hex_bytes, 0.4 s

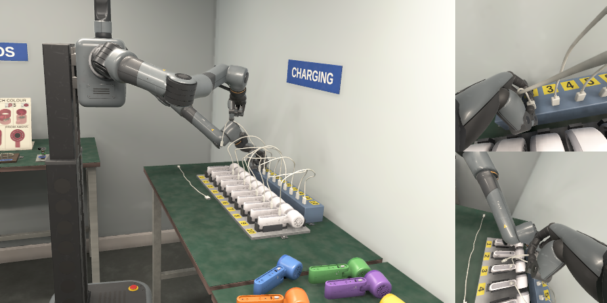R 33 322 1721, -9 100 -1, 20 3 98, 0, tips 18 40 108, 24 52 110, 6 45 63, -14 43 56. L 172 559 1821, 21 91 -35, -85 -1 -53, 0, tips 17 -34 107, 24 -53 108, 6 -45 63, -14 -42 56. Base. Camera 627, 1 25 97, 100 -5 0

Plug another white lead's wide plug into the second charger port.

800800800800800800FEB80080080080080080080080080080080080082A7F67BA800800800FFF800800800800800800800800800800800800800800800
